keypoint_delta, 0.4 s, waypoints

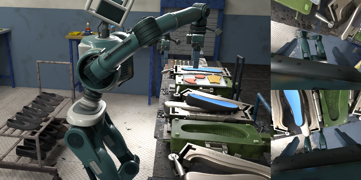R 261 314 1179, 0 100 0, -14 0 -99, 110. L 178 440 1603, 0 91 -42, 1 -42 -91, 110. Base. Camera 743, 1 36 93, 100 -2 0

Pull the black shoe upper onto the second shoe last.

R499509506496500461507501540 L499504492500500499499500499 B500500500
